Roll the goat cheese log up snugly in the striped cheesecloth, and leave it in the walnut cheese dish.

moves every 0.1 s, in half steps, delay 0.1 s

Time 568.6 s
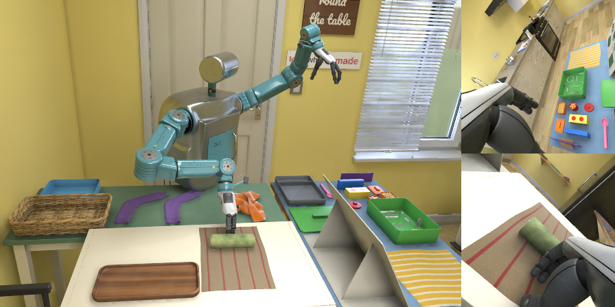C522 R508691535500600500510500401028t515526624i521569626m505569626e435633543 L613575670500600500419500559096t515512623i521394624m504394625e586585727

R498512496t500504500i500493500m500494500
R498512496t500504500i500493500m500494500
R498512496t500504500i500493500m500494500
R498512496t500504500i500492499m500494500
R498512496t500505500i500498499m500494500
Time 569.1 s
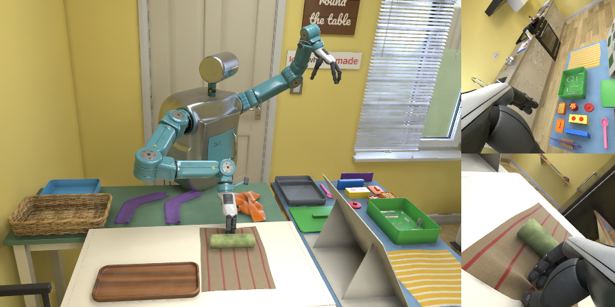C522 R508690533501600500510500401014t515531624i521561626m504561626e434633543 L613575670500600500419500559096t515512623i521394624m504394625e586585727

R498512496t500505500m500494500
R500512496t500505500m500495500
R500512494t500506500m500494500
R498512494t500506500m500494500
R498512494t500507499m500494499
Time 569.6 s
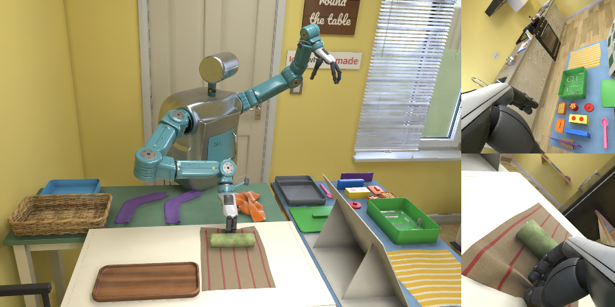C522 R509691532500600501510501401004t515536625i521560625m504552626e434632543 L613575671500600500419500559096t515512623i521394624m504394625e586585727

Rt500508499m500495499
Rt501508499
Rt501507498i500498500m501498499
Rt502514495i499493498m501495497
Rt503521491i499488496m501492496
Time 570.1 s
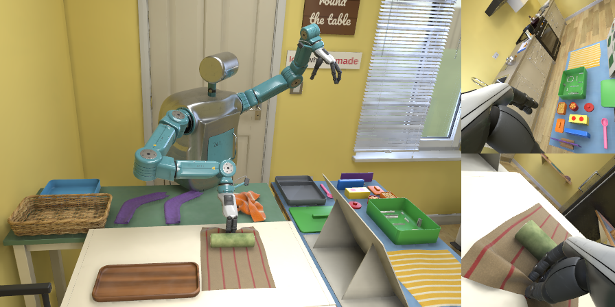C522 R509690532500600501510501401000t515540625i521559625m504550626e434632543 L613575671500600500419500559096t515512623i521394624m504394625e586585727

Rt502521491i499489496
hold
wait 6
R501480486498504500500
R502458470494508500500
R505440450494508500500
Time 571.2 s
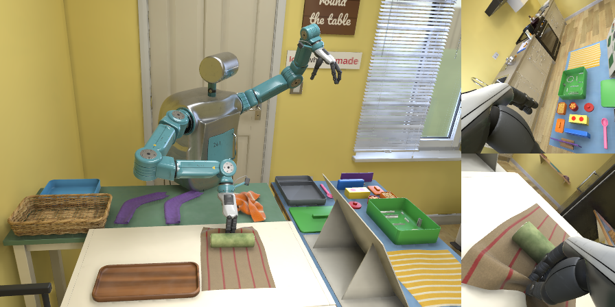C522 R509688530500600500509500400000t515542624i521556624m504549626e434632543 L613575670500600500419500559096t515512623i521394624m504394625e586585727

R504440438496506502500
R505452424
R506468416
R506484414
R506498416
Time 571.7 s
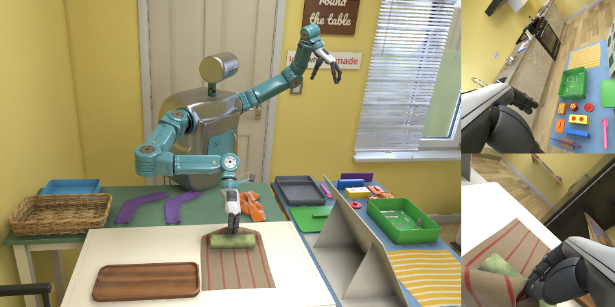C522 R510676511499600498505498400000t515542624i521556624m504549626e435628542 L613575670500600500419500559096t515512623i521394624m504394625e586585727

R505510422498500498500
R505520430
R504530440
R504536448
R501538458e516506499
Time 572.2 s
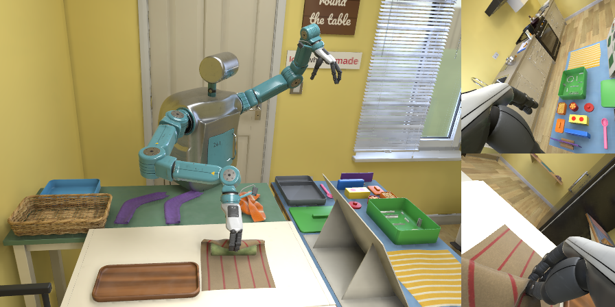C522 R511681492500600498505498400000t515542624i521556624m504549626e440630541 L613575670500600500419500559096t515512623i521394624m504394625e586585727

R502534468
R501520482
hold
hold
hold
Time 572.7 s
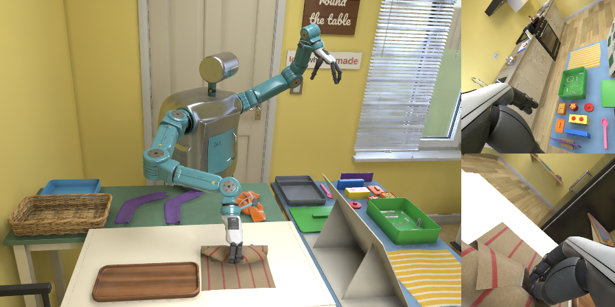C522 R511686487500600497505497400000t515543624i521556624m504549626e442631541 L613575670500600500419500559096t515512623i521394624m504394625e586585727

hold
R500500498t502517493i500493497m500494496
R500500496t501506497i500498499m500501498
R500500496t500493500i500504501m500510500
Rt499488500i500506501m501512500
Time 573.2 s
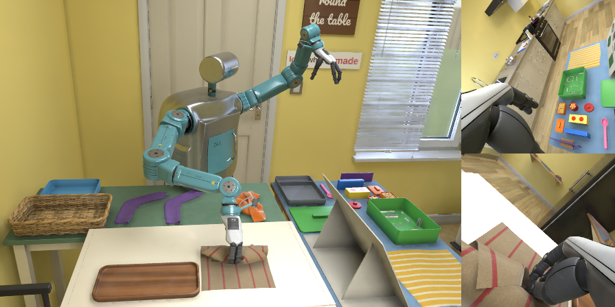C522 R511686487500600497505497400000t516543624i521557624m504551625e442631541 L613575670500600500419500559096t515512623i521394624m504394625e586585727

Rt499487501i500506501m501511500
R500496500t499492501i500501501m500503500
R500474498t500489500i500504500m500504500
R500446500t500492500i500502500m500502500
R499434512492502493500t500491500i500508500m500508500
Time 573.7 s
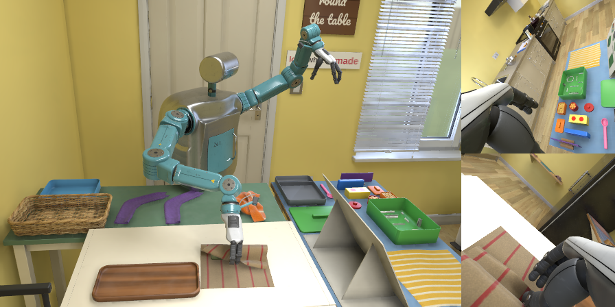C522 R511682486500600497505497400020t515528624i521563626m504563625e442631541 L613575670500600500419500559096t515512623i521394624m504394625e586585727

R498442528485504487500t500494500i500509500m500509500
R495468542479504483500t500497500
R495490550475504480500
R496504556473504478500i500501500
R496506556473504478500
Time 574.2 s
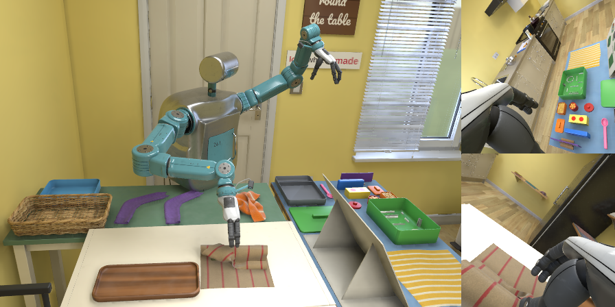C522 R511673495513597480500480402036t515521624i521572626m504572625e433628542 L613575670500600500419500559096t515512623i521394624m504394625e586585727

R497506546477502482500
R498504534483500487500
R501502518
hold
hold
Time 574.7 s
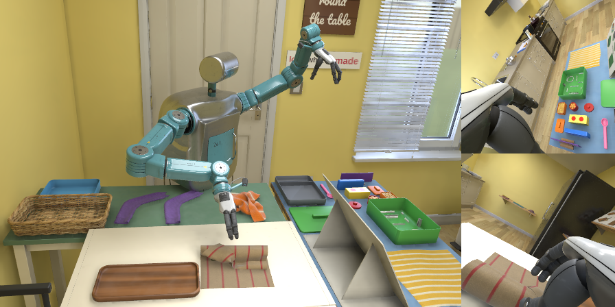C522 R511673503524590465496465406036t515521624i521572626m504573625e427630544 L613575670500600500419500559096t515512623i521394624m504394625e586585727

hold
Rt501500500
Rt515505501i500510500m500505502
Rt540526493i502533496m500518503
Rt551547477i504553486m500553496
Rt536561461i505556474m500567482
Rt501561455i504537476m500555476
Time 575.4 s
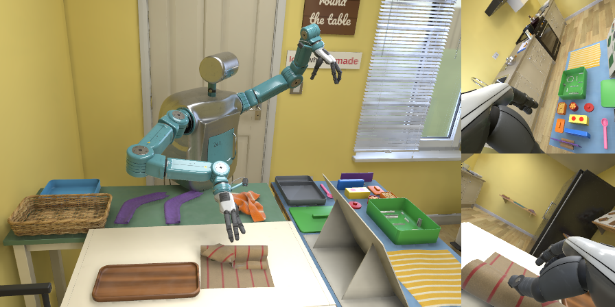C522 R511673503524591465496465406042t555543618i523605622m504596629e427630544 L613575670500600500419500559096t515512623i521394624m504394625e586585727

Rt487540469i502517485m500524484
Rt487519485i501506493m500509491
Rt493506496m500505494
R500504500t496502500
R500522500
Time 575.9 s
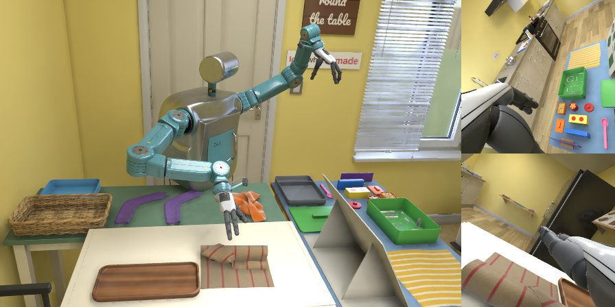C522 R511673503524591465496465406028t558603573i527643597m504651605e427630544 L613575670500600500419500559096t515512623i521394624m504394625e586585727

R500546500500502500500
R498566500
R498578500e512522501
R498578500500502498500t501499500e514522501
R500570500e516522501
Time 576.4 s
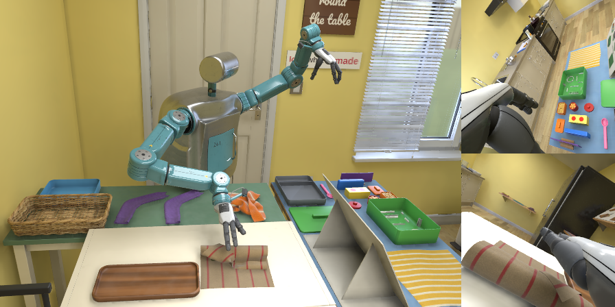C522 R511686503524591465495465406028t555604574i527643597m504653602e429634544 L613575670500600500419500559096t515512623i521394624m504394625e586585727

R500554500t500499500
R500540498t500500501
R499522490
R501508480t500501500
R502504474
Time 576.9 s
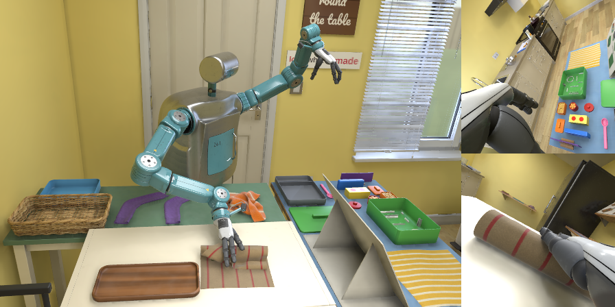C522 R511698502524590465494465406029t557603574i527643597m504653602e432638544 L613575670500600500419500559096t515512623i521394624m504394625e586585727

R500504472t499500500
R500506472t498500501
R500506470t497500502
R500506472t496500503
R500508472
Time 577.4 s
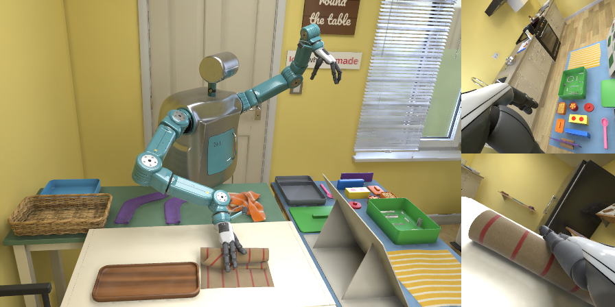C522 R511698495525590465494465407029t558604573i527643597m504653602e433638544 L613575670500600500419500559096t515512623i521394624m504394625e586585727

R500508472t498499502
R502508474t498500502
R502506474t497500501
R502506472t498500501
R502506470t499500501
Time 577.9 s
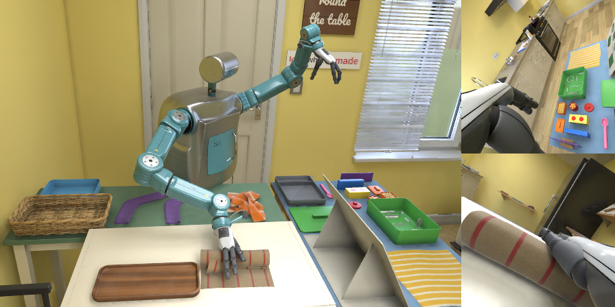C522 R512698488525590465494465406029t554604575i527643597m504653602e434638544 L613575670500600500419500559096t515512623i521394624m504394625e586585727

R502506472t499500500
R502506472t500501500
R500508470
R502508470t501500500
R502510472t501500500
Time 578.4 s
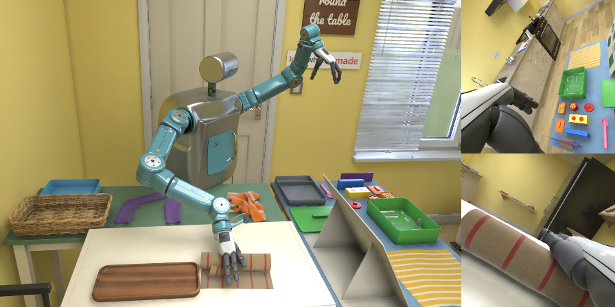C522 R512698481525590465494465406029t554604575i527643597m504653602e437638544 L613575671500600500419500559096t515512623i521394624m504394625e586585727

R500512472
R502512472t502500499
R502512466e520500497
R505510458
R505508456t499500500
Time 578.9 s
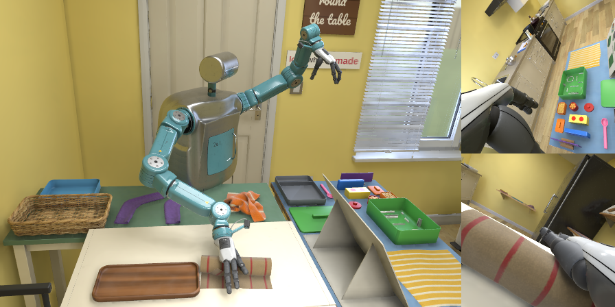C522 R512698472525591466494466406029t557604574i527643597m504653602e441639543 L613575670500600500419500559096t515512623i521394624m504394625e586585727

R505502462
R503484484
R501466514
R496468554
R492484582
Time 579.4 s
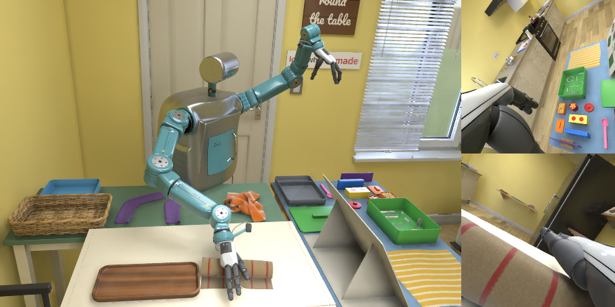C522 R513695468524591466494466406029t555604574i527643597m504653602e442638543 L613575670500600500419500559096t515512623i521394624m504394625e586585727

R495500580
R496506560
R498506532
R499502512
hold
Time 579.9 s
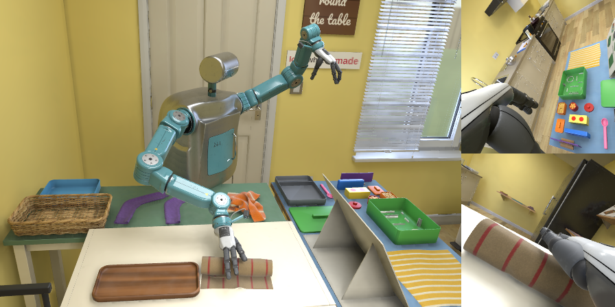C522 R512694484524590465494465406029t556604574i527643597m504653602e434636544 L613575670500600500419500559096t515512623i521394624m504394625e586585727

hold
hold
hold
hold
R499510508500502500500
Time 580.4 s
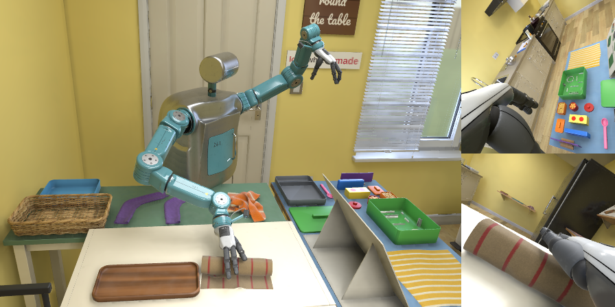C522 R512694484524591465494466406029t556604574i527643597m504653602e434636544 L613575670500600500419500559096t515512623i521394624m504394625e586585727

R501520518500506500500
R501524522500506502500
R501520516500504502500
R500512494
R500506472e512496497
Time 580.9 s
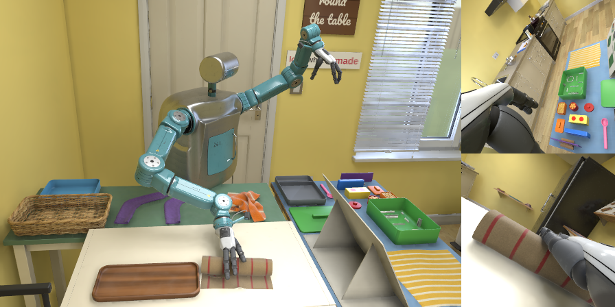C522 R512698488522591464491465407029t556604574i527643597m504653602e436639544 L613575670500600500419500559096t515512623i521394624m504394625e586585727

R501504456t499500501
R502506446
R502508442
R502506442
R502504444500500500500t500499502
